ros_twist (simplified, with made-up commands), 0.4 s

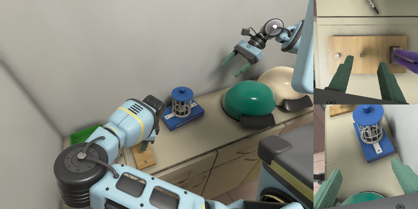R 560 -106 253, 0 72 -70, 100 0 0, 80. L 454 358 72, 1 29 -96, 98 -21 -5, 40. Base. Camera 56 400 690, 68 -20 -71, -34 -94 -6

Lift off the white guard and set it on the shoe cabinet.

right_twist: {linear: {x: 0.000, y: 0.000, z: 0.000}, angular: {x: 0.00, y: 0.00, z: 0.00}}
right_gripper: {position: 0.080}
left_twist: {linear: {x: 0.059, y: -0.107, z: 0.097}, angular: {x: -0.04, y: 0.46, z: -1.89}}
left_gripper: {position: 0.040}
cmd_vel: {linear: {x: 0.000, y: 0.000}, angular: {z: 0.000}}
